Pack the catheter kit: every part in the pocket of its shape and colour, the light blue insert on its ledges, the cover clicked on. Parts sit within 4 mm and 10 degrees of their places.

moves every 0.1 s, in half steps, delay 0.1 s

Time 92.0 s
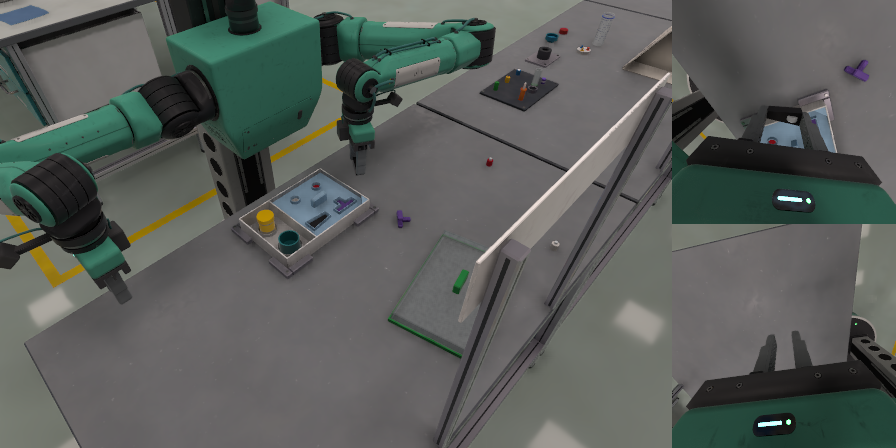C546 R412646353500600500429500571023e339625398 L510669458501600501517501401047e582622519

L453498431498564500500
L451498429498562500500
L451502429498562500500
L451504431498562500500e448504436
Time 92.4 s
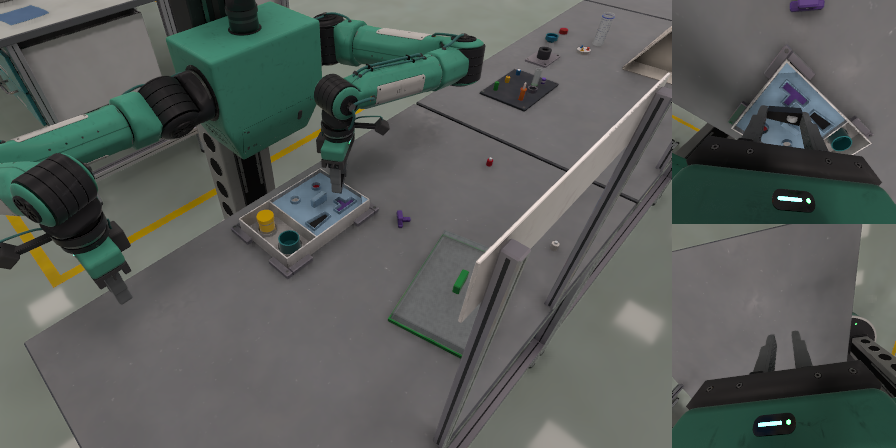C546 R412646353500600500429500571023e339625398 L499669442500600501470501405047e572624502

L457508438498558500500e450504444
L463510447498550500500e454508451
L473512463498536500500
L484508477498522500500
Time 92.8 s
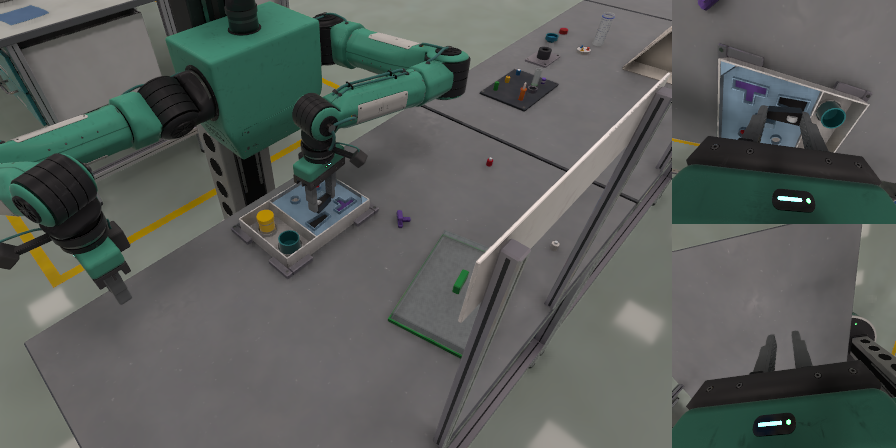C546 R412646353500600500429500571023e339624398 L490672428501600500432501426047e560626488

L494504491498510500500
L498500499
hold
L499498502500500500500
L501500504
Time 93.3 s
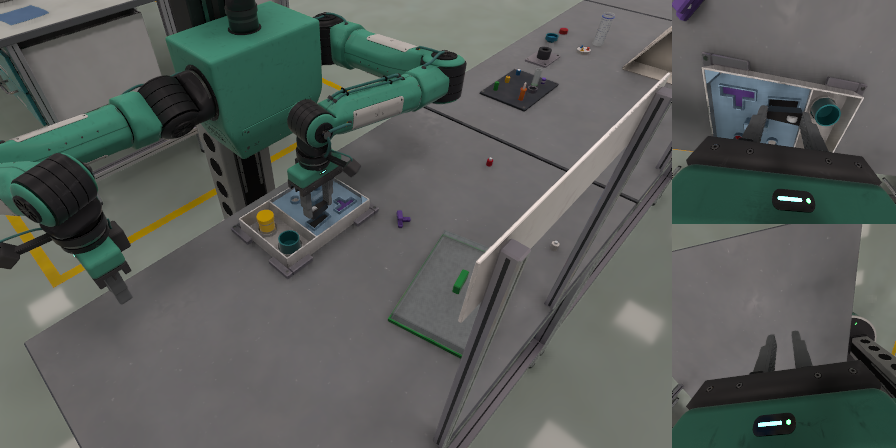C546 R412646353500600500429500571023e339624398 L489673427500600500429500429047e559626487

L501510504
L499520504498500500500
L499524502
L500522502
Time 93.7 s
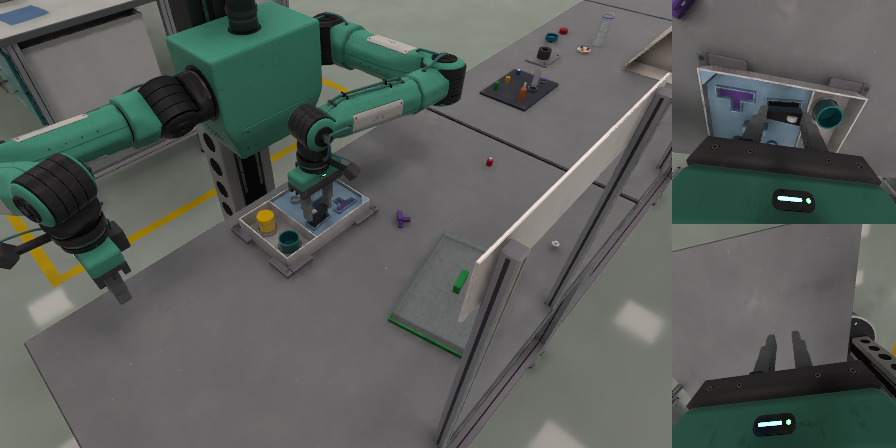C546 R412646353500600500429500571023e339624398 L489676427500600499429500430047e559628487

L501516504
L501512504
L500506502
L500502502500500500508
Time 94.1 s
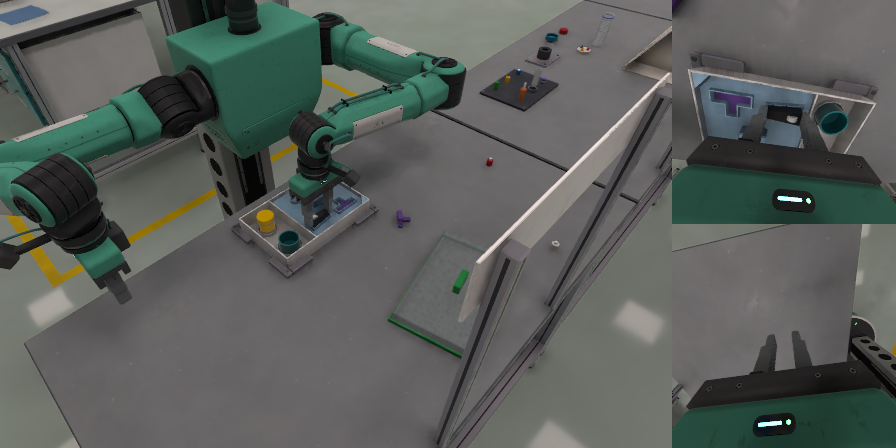C546 R412646353500600500429500571023e339624398 L489680427500600499429500430047e560630487

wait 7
L501498504
hold
hold
hold
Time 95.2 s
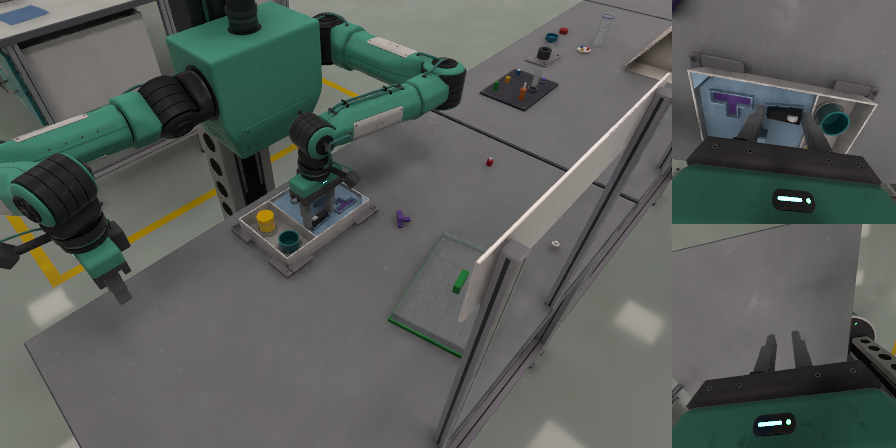C546 R412646353500600500429500571023e339624398 L489680427500600500429500430055e560631487

L500490502
L501480504
L499464504
L501454504500502500500
L513460503500506500500
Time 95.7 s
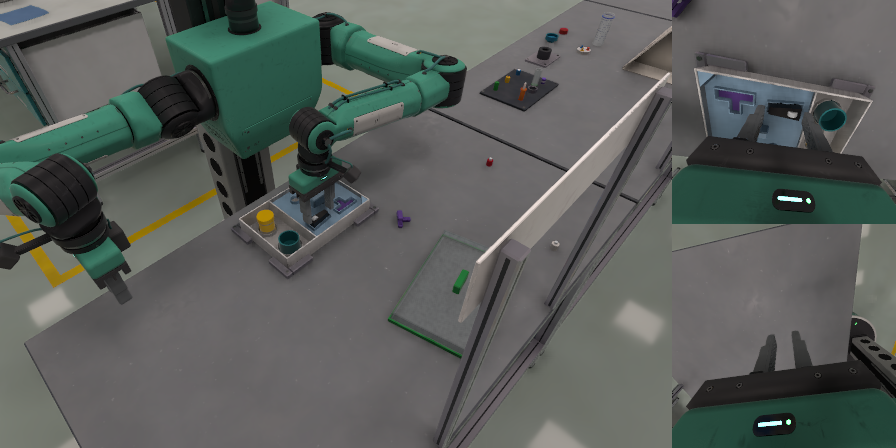C546 R412646353500600500429500571023e339624398 L489676427500600499429500430055e560629487

L528474506500514500472
L552488510500524500500e527496527
L571496514500534500500e538502538
L590498516500542500500e547504551
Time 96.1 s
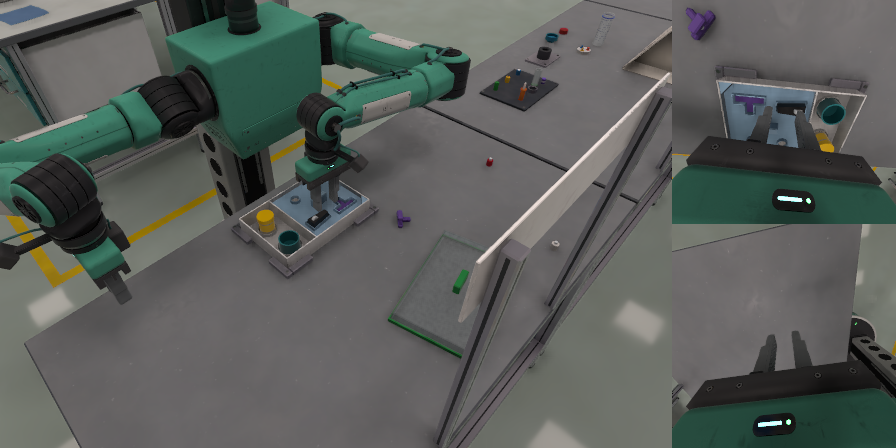C546 R412647353500600500429500571023e339624398 L495670428500600500422500438028e563626491

L601498517500548500500
L603502519500550500500
L603508517500550498500
L594512515500546498500
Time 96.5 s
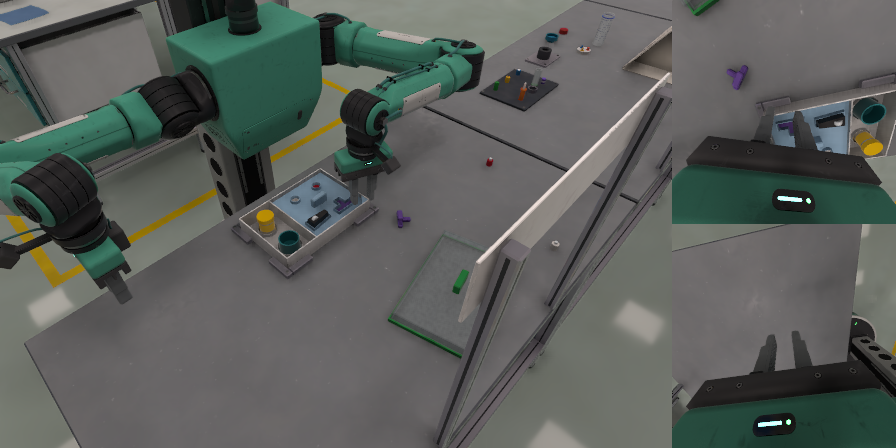C546 R412646353500600500429500571023e339625398 L519671432500600500404500472027e576629506

L579516514500540498500
L558518511500530500500
L537516508500518500500
L517508504500508498500
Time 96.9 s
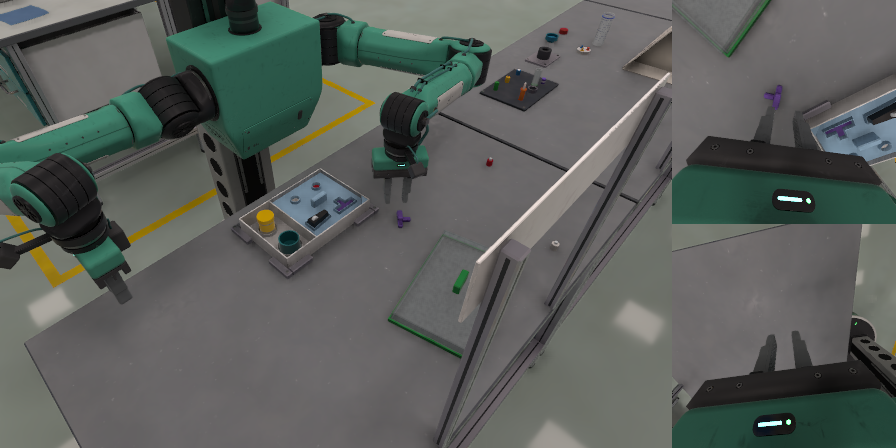C546 R412646353500600500429500571023e339625398 L534674434500600500400500497027e580631513

hold
hold
L500498502500500500500
hold
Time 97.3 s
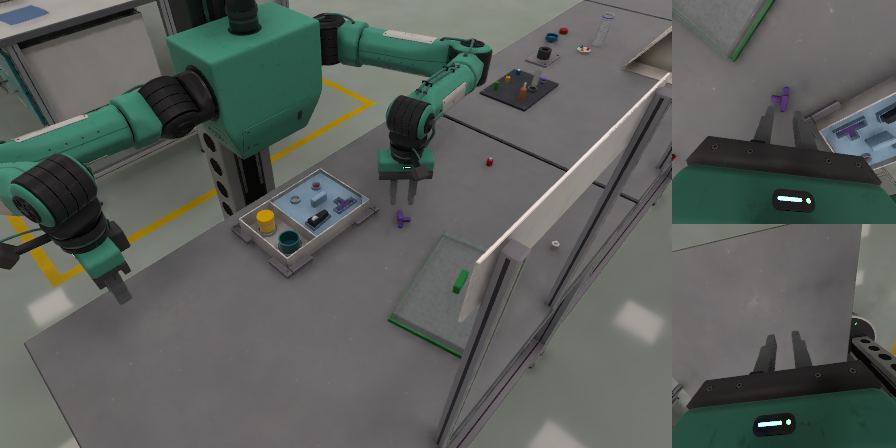C546 R412646353500600500429500571023e339625398 L536675434501600500400501501027e581632514

hold
L499508502
L499522502e500504500
L499534504e502514500
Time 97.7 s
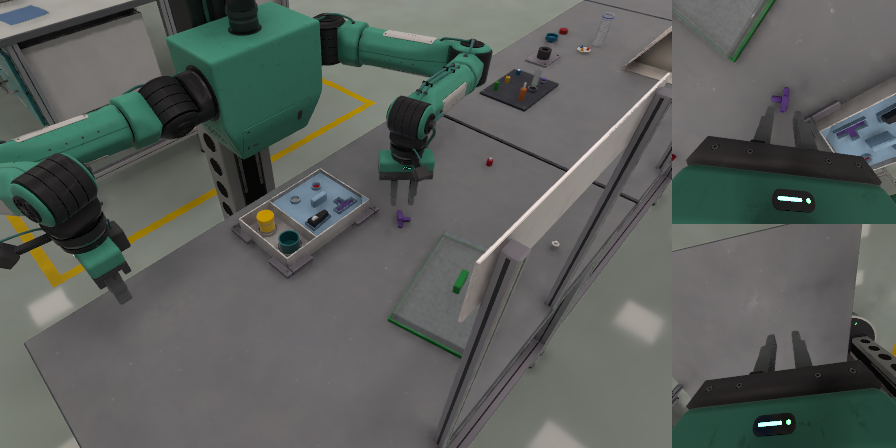C546 R412646353500600500429500571023e339625398 L536677434501600500400501501027e581633514

L501540504e500520498
L500536502
L500528502500500500497
L500516502
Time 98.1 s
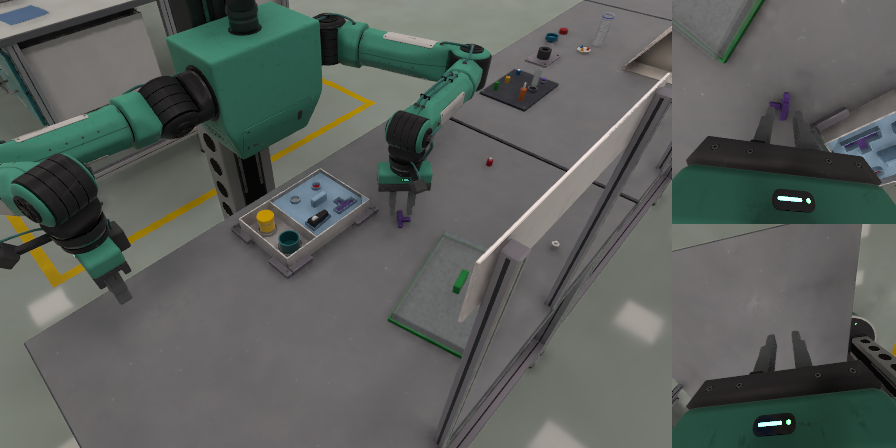C546 R412647353500600500429500571023e339625398 L536685434501600500400501501026e581636515

L500510502500500500497
hold
L499500502498500500497
hold
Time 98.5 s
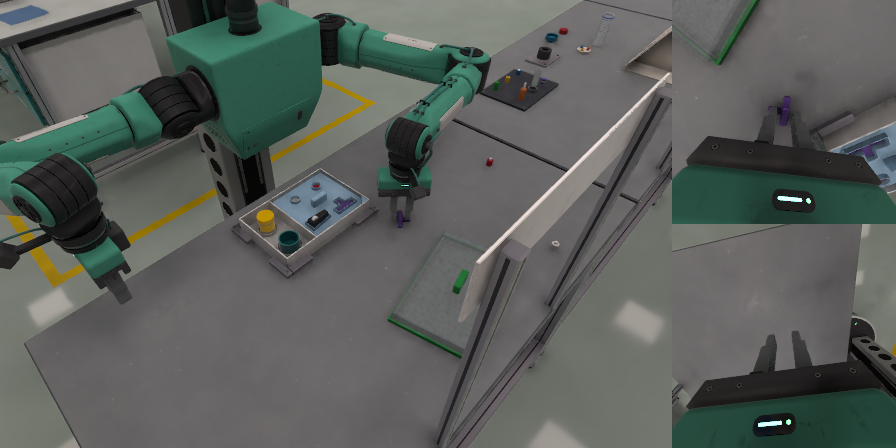C546 R412646353500600500429500571023e339625398 L536687434501600501400501501021e581637514

L501498504500500500497
hold
L500498502500500500497
hold
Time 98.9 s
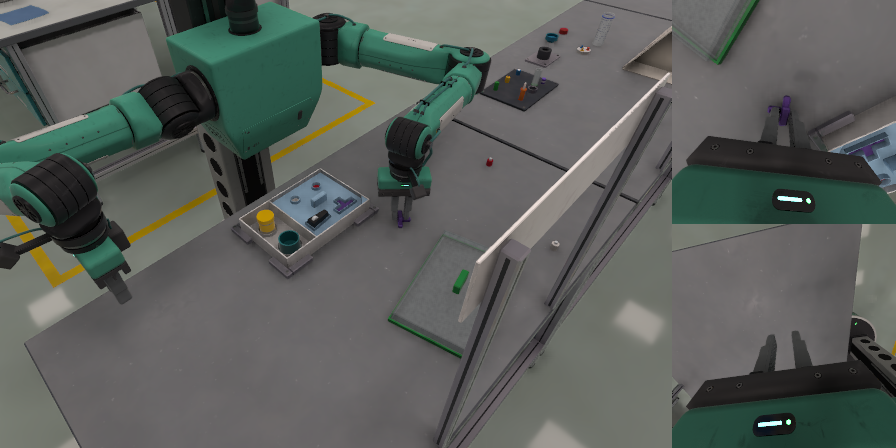C546 R412646353500600500429500571023e339625398 L536687434501600500400501501015e581637515

L500498502500500500497
hold
hold
hold
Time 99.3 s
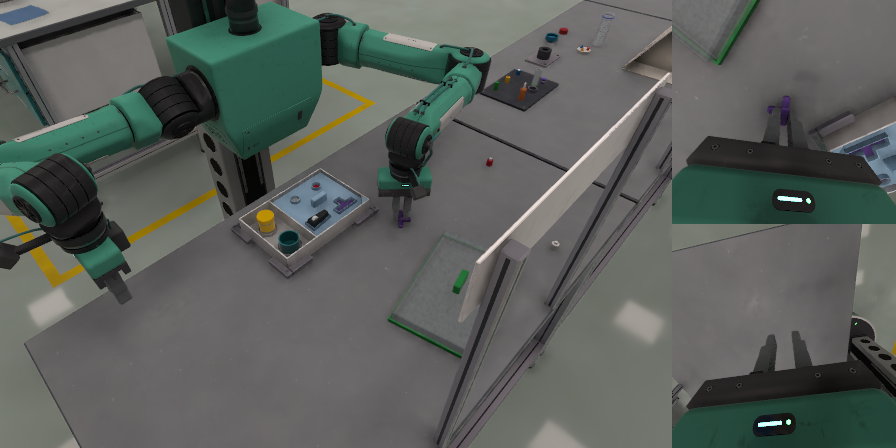C546 R412646353500600500429500571023e339625398 L536687434501600501400501501011e581637515

hold
L499490502
L499476502
L500458502
L501444504
L495438503500494500500
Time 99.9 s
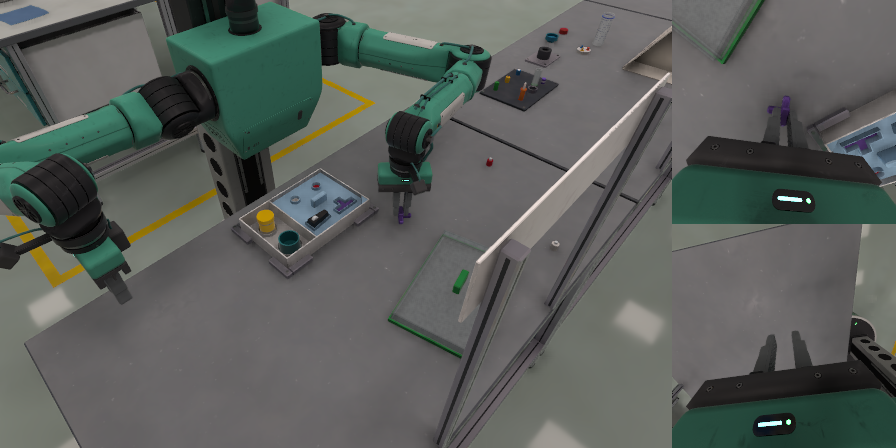C546 R412646353500600500429500571023e339625398 L536682434501600501400501501011e581635514

L491438504500484500500
L485452506500470500500
L481470507500458500500e494480491
L475486506500448500500e493488489
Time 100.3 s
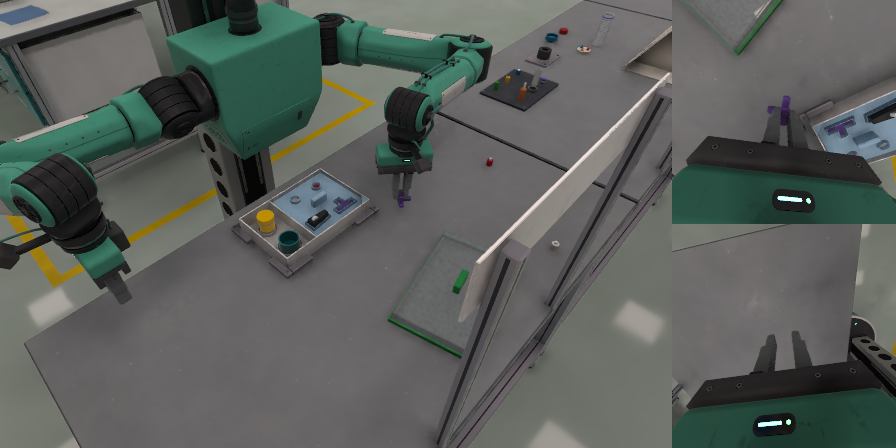C546 R412646353500600500429500571023e339625398 L534670434501600500401501488011e580629513

L473494506500442500500e493492489
L471500509500438502500e493496489
L471500509500438502500e493496489
L471498507500440500500
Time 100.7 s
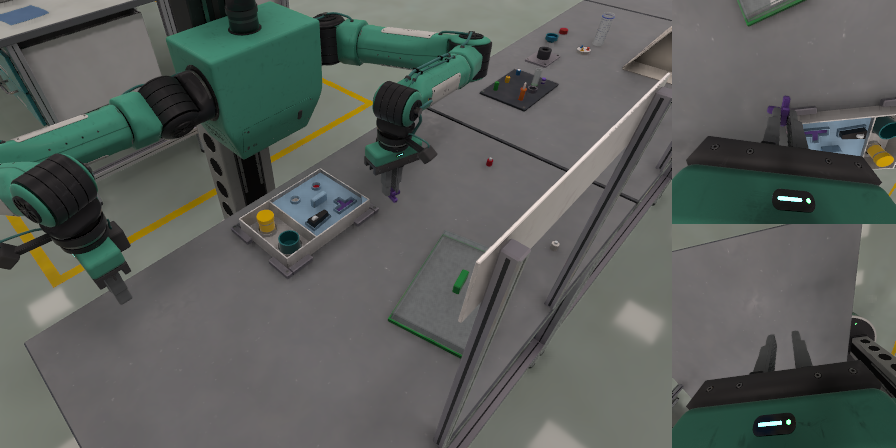C546 R412647353500600500429500571023e339625398 L527669435500600501418500443011e579626511

L473498506500438500500
L473498506500438500500
L471498507500438500500
L471498509500438500500
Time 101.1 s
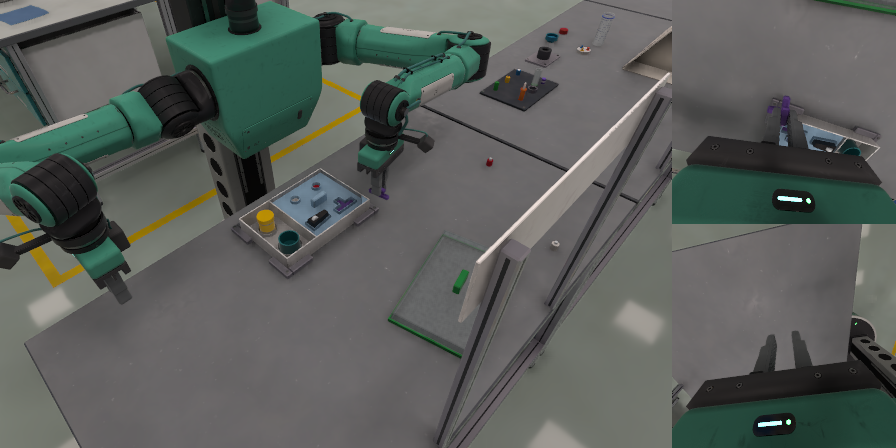C546 R412646353500600500429500571023e339624398 L522668436500600501447500415011e578626509

L471498509500438500500e491486490
L471498507500440500500
L471498507500440500500
L473498506500438500500
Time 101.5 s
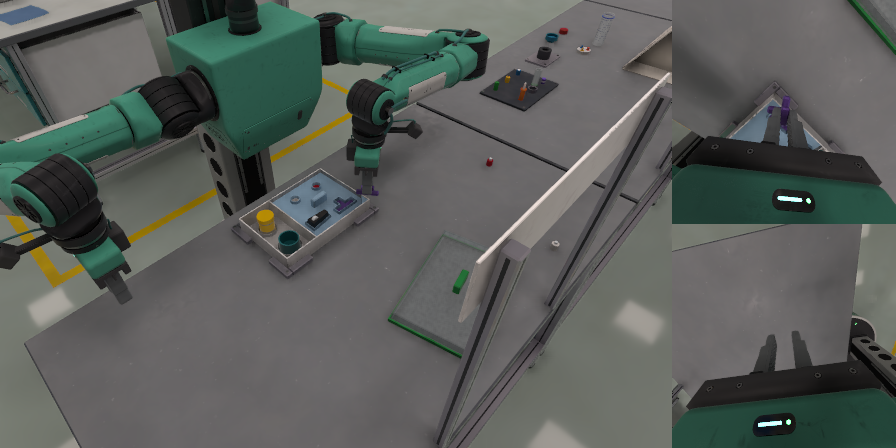C546 R412646353500600500429500571023e339625398 L515668437500600500496500400011e575623507

L473498508500438500500
L471500509500438500500
L471504507500440500500
L473508506500444500500
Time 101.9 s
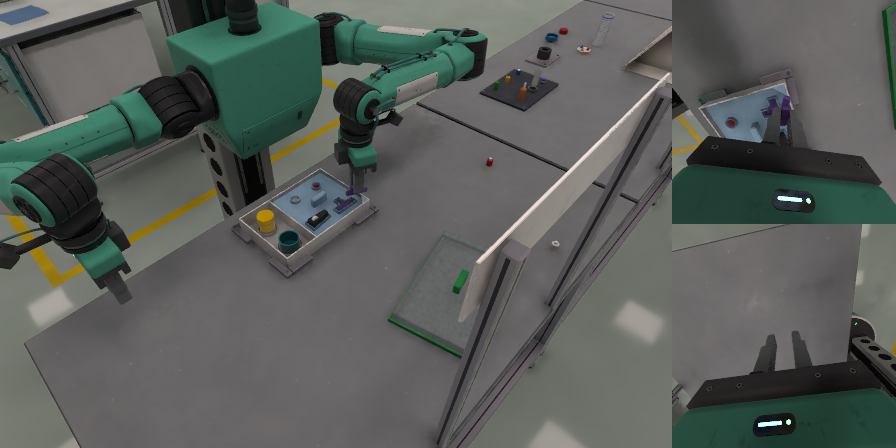C546 R412646353500600500429500571023e339625398 L509669439500600500542500409011e573622504

L477512507500452500500
L485512506500466500500e491496490
L491510504500478500500
L495504503500488500500
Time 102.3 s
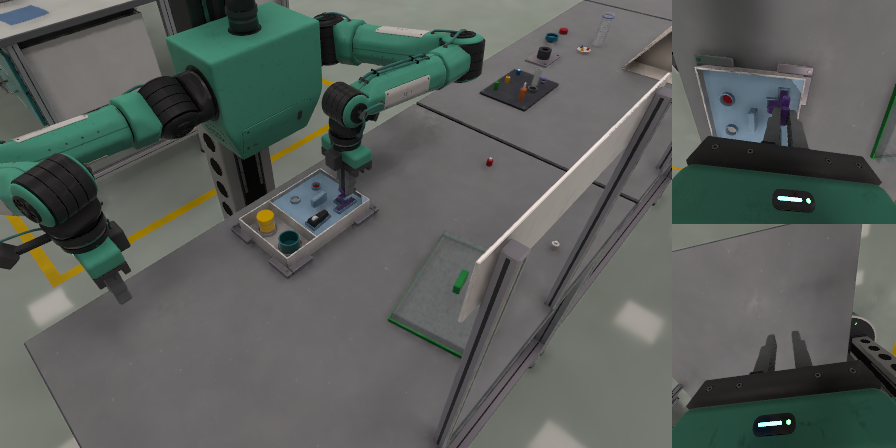C546 R412646353500600500429500571023e339625398 L505671439501600500566500425011e572621502

hold
hold
L500508502
L500520502499498502500
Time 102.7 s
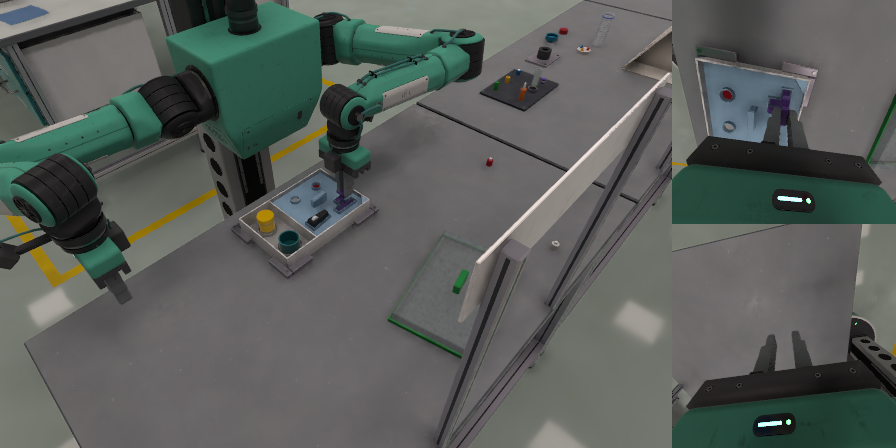C546 R412646353500600500429500571023e339625398 L504672439501600500570500429011e572622502

L500526502
L500524502
L499516502
L499510502
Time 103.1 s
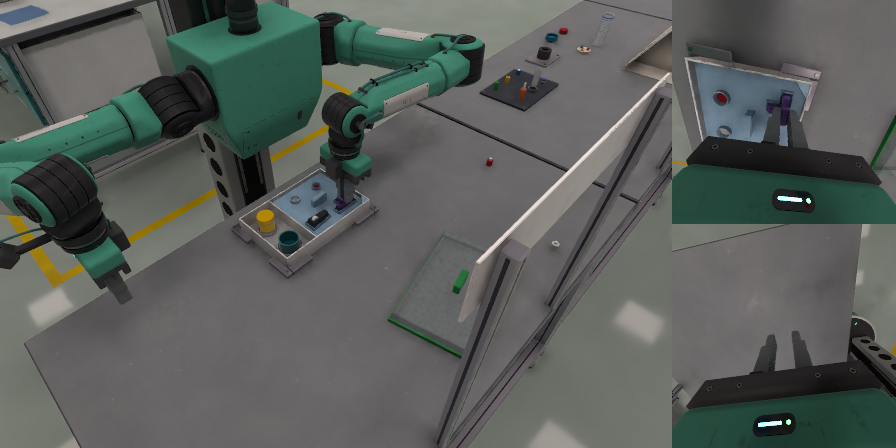C546 R412646353500600500429500571023e339625398 L504677439500600500571500430011e573624502

L500506502
L501502504500500498508
L501500504
L499498502500500500500
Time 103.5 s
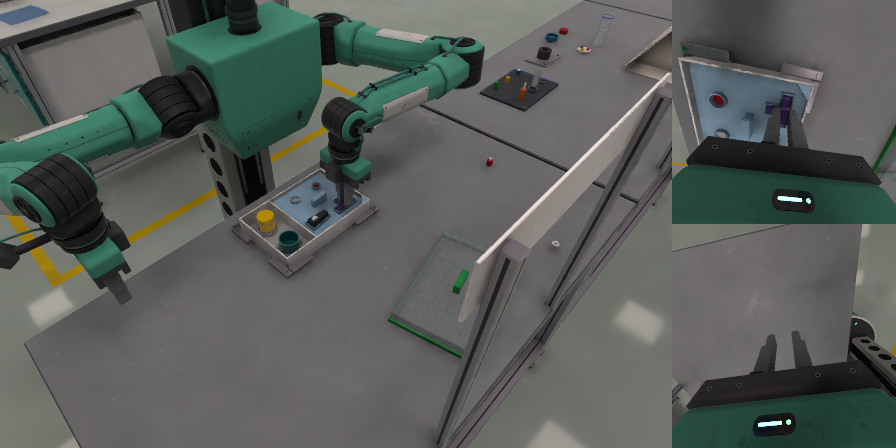C546 R412646353500600500429500571023e339625398 L504679439500600500571500430011e573625502

hold
L500498502
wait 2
L500492502
L500482502
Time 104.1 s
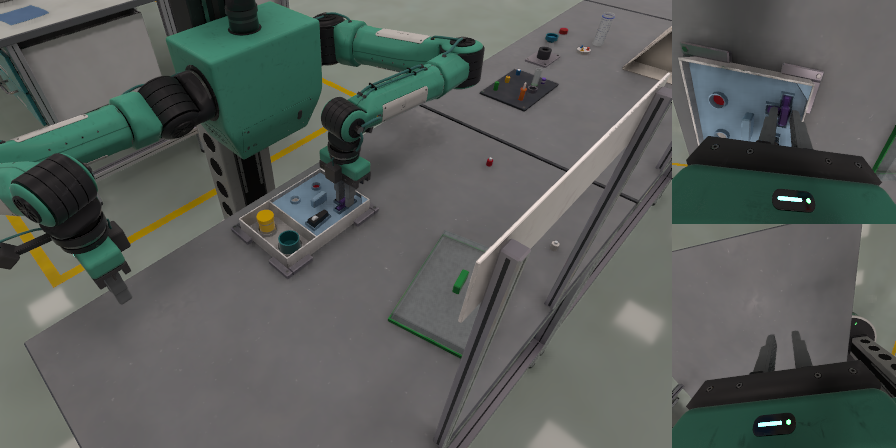C546 R412646353500600500429500571023e339625398 L504679439500600500571500430019e572625502

L501468504
L501458504
L510464508
L526476514500500500512
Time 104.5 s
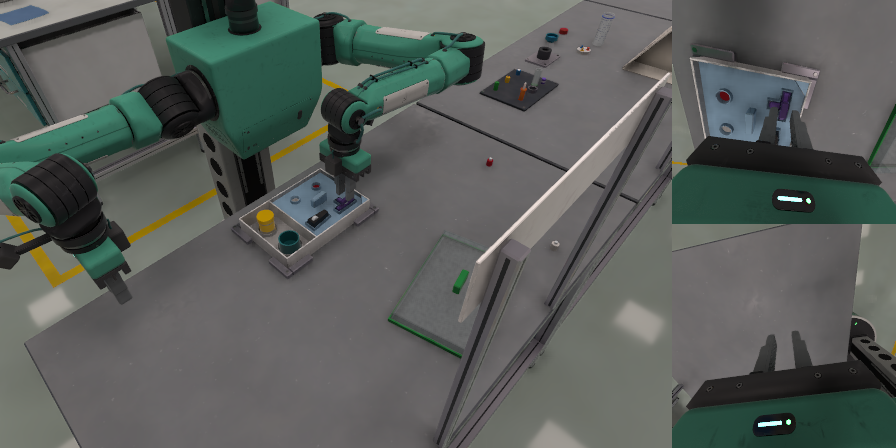C546 R412646353500600500429500571023e339625398 L504672439500600500571500430019e573622503

L547488526
L566496536e536498557
L584498542
L593498546
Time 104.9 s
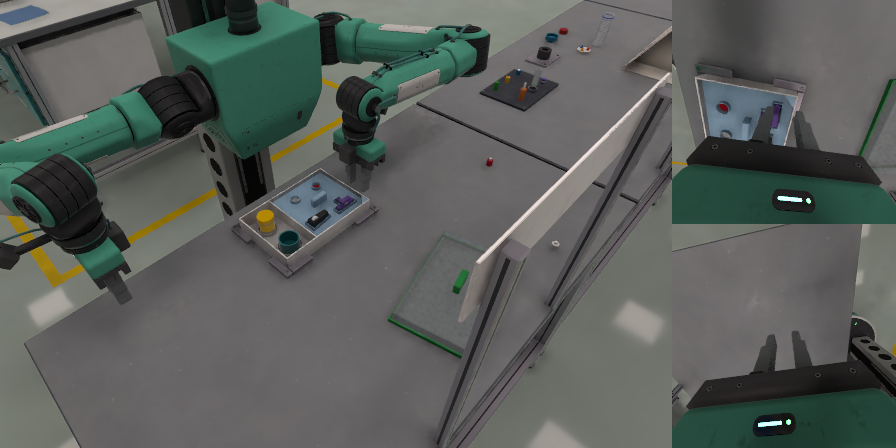C546 R413646353500600500429500571023e339624398 L516670445500600500571500430031e581621515

L596500549
L596498549
L596498549e529504588
L595498547
